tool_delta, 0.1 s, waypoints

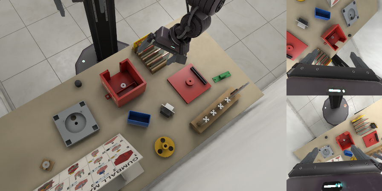R -152 562 493, 0 100 0, 98 0 18, 110. L 90 679 409, -43 90 2, -89 -43 14, 110. Base. Camera 1783, 6 93 35, 100 -7 0

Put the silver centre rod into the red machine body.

R500501500500500500500 L507493497516495511500 B500500500
